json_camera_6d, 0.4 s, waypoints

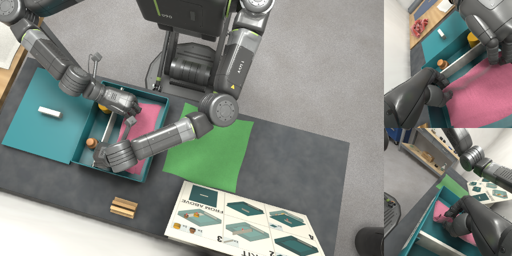R -204 -72 992, 21 30 93, 94 20 -28, 0, tips 15 39 123, 22 52 126, 4 52 123, -13 47 122, -28 49 109. L -251 91 949, 15 29 95, 95 22 -21, 0, tips 16 -45 122, 20 -60 125, 4 -56 125, -13 -54 122, -28 -57 110. Base. Camera 982, 0 -25 -97
{"right": {"position": [-0.204, -0.072, 0.992], "rotation": [0.272, -0.931, 0.244, 0.939, 0.202, -0.277], "gripper": 0.000, "thumb": [0.015, 0.039, 0.123], "index": [0.022, 0.052, 0.126], "middle": [0.004, 0.052, 0.123], "ring": [-0.013, 0.047, 0.122], "little": [-0.028, 0.049, 0.109]}, "left": {"position": [-0.251, 0.091, 0.949], "rotation": [0.271, -0.932, 0.241, 0.951, 0.222, -0.214], "gripper": 0.000, "thumb": [0.016, -0.045, 0.122], "index": [0.020, -0.060, 0.125], "middle": [0.004, -0.056, 0.125], "ring": [-0.013, -0.054, 0.122], "little": [-0.028, -0.057, 0.110]}, "base": [0.000, 0.000, 0.000]}

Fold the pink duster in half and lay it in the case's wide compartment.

{"right": {"position": [-0.205, -0.071, 0.998], "rotation": [0.272, -0.931, 0.243, 0.941, 0.205, -0.268], "gripper": 0.000, "thumb": [0.016, 0.053, 0.118], "index": [0.020, 0.039, 0.121], "middle": [0.004, 0.052, 0.123], "ring": [-0.013, 0.048, 0.122], "little": [-0.028, 0.049, 0.109]}, "left": {"position": [-0.253, 0.093, 0.954], "rotation": [0.271, -0.931, 0.245, 0.954, 0.226, -0.199], "gripper": 0.000, "thumb": [0.017, -0.056, 0.117], "index": [0.020, -0.053, 0.123], "middle": [0.004, -0.053, 0.123], "ring": [-0.013, -0.054, 0.122], "little": [-0.028, -0.057, 0.110]}, "base": [0.000, 0.000, 0.000]}
